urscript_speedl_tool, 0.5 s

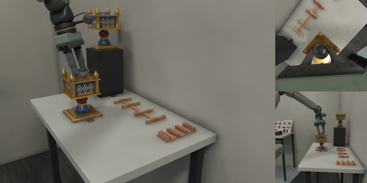R -197 189 786, 26 97 -4, -17 0 -98, 53. Base. Camera 357, 0 32 95, 100 -1 0

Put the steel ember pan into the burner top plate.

speedl(in_tool([-0.005, 0.000, 0.019, 0.00, 0.00, 0.00]), a=5)
rq_move(155)
set_base([0.000, 0.000, 0.000])
